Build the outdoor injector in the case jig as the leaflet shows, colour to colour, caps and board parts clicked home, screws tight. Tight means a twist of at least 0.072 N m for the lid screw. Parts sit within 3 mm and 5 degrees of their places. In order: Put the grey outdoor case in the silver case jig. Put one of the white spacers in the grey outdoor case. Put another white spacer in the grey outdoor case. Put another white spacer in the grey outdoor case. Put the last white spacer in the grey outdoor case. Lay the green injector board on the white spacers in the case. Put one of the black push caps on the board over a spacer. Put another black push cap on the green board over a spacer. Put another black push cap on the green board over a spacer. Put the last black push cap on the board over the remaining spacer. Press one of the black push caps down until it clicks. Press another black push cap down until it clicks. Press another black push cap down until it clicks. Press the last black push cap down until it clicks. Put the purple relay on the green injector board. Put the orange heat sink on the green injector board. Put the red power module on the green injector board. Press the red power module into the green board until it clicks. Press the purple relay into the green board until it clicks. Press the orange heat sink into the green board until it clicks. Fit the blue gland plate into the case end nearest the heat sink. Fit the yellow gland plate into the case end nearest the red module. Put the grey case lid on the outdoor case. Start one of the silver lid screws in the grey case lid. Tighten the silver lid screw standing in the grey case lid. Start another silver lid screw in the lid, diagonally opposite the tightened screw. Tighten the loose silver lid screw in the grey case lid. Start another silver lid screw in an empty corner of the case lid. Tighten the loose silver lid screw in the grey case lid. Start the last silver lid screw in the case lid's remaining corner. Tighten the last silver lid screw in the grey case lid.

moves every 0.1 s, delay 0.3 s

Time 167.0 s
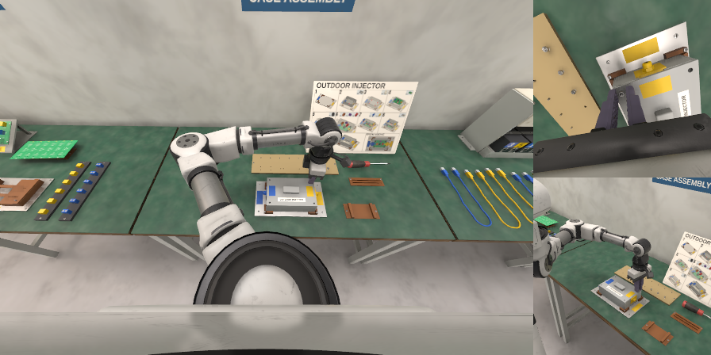C555 R544647349500600499516499401014e455589330 E500555

R500500500499441500500e499505499
R500500500499441500500
R500499501500441501500
R500500500500441500500e501508499
R500500500500441500500
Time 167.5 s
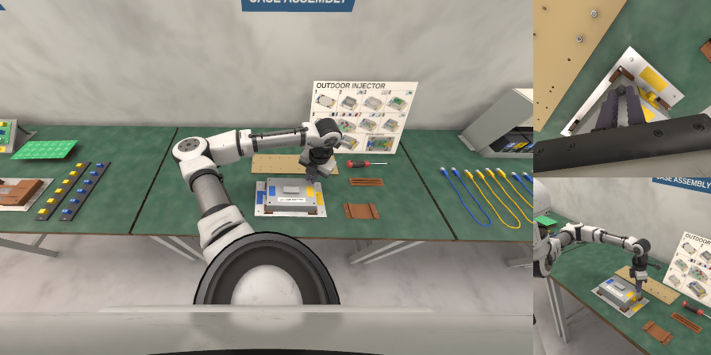C555 R544647349500600499589499455014e456592330 E500555

R500500500499441500500e501508499
R500500500499441500500
R500500500500444500494
R500500500500460500500e501505499
hold
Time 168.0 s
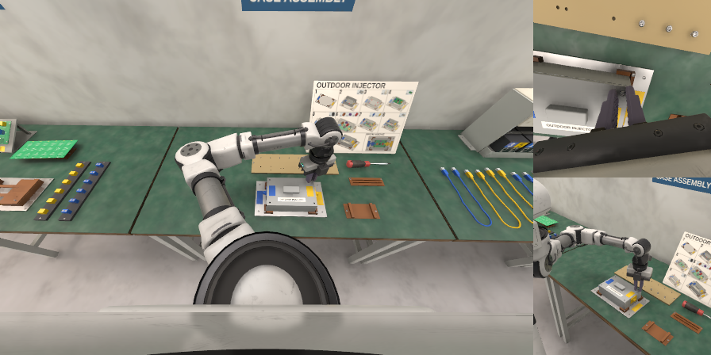C555 R544647349500600499578501563014e456596329 E500555

R500500500500515500500
R500500499500542500497
R500500499500557500500e499490502
R500500500500559500500
R500500500500559500500e500490502
